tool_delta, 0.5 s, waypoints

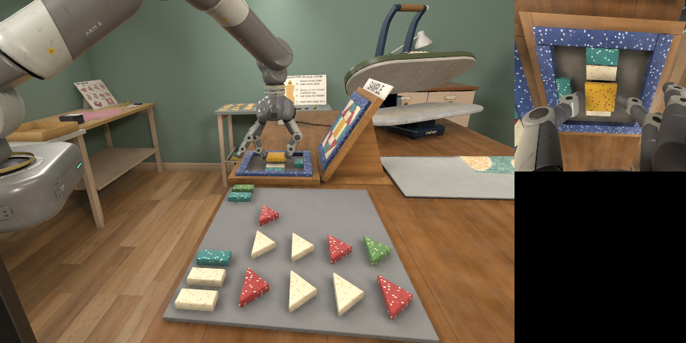R 48 283 893, 0 100 0, -99 0 13, 52, tips 0 -38 176, 30 110 168, 0 37 178, -30 110 167. Base. Camera 340, -1 36 93, 100 4 0

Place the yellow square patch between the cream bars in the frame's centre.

R499500514501500501486t500502500i500503498m500495499r500503498 B500500500
